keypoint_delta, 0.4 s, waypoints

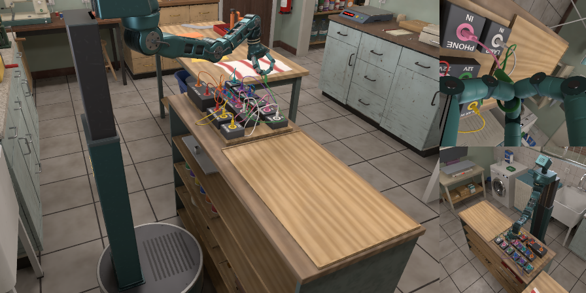R 220 613 1557, 37 71 -60, 21 -70 -69, 0, tips 0 -6 135, 8 5 137, -9 5 138. Base. Camera 1717, 1 54 84, 100 -1 0

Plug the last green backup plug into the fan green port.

R457559538544499542551505553t500506496i486492489m514492489 B500500500
